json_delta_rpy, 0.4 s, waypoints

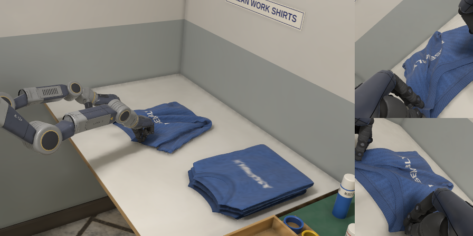R 715 -43 818, 17 7 -98, 91 38 18, 0, tips 16 41 126, 25 49 125, 7 49 126, -10 40 66, -21 39 60. L 710 148 819, 41 -6 -91, -90 12 -41, 0, tips 14 -39 125, 24 -49 125, 7 -50 126, -10 -40 63, -21 -39 56. Base. Camera 15 -1300 1692, 50 73 -47, 84 -54 7

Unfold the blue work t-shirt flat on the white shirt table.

{"right": {"position": {"x": 0.4, "y": 0.5, "z": 0.6}, "rotation": {"roll": 0.2, "pitch": -0.8, "yaw": -0.5}, "thumb": {"thumb_x": 5.0, "thumb_y": 43.6, "thumb_z": -23.5}, "index": {"index_x": -8.0, "index_y": -19.5, "index_z": -9.8}, "middle": {"middle_x": -3.8, "middle_y": -20.4, "middle_z": -13.1}, "ring": {"ring_x": 0.0, "ring_y": 0.0, "ring_z": -4.5}, "little": {"little_x": 0.9, "little_y": 0.1, "little_z": -4.1}}, "left": {"position": {"x": -0.5, "y": 0.5, "z": 1.1}, "rotation": {"roll": 0.1, "pitch": -0.4, "yaw": 0.0}, "thumb": {"thumb_x": 6.2, "thumb_y": -40.4, "thumb_z": -23.3}, "index": {"index_x": -7.7, "index_y": 19.3, "index_z": -10.1}, "middle": {"middle_x": -3.3, "middle_y": 19.8, "middle_z": -13.2}, "ring": {"ring_x": 0.1, "ring_y": 0.1, "ring_z": -4.7}, "little": {"little_x": 0.4, "little_y": -0.3, "little_z": -3.3}}}
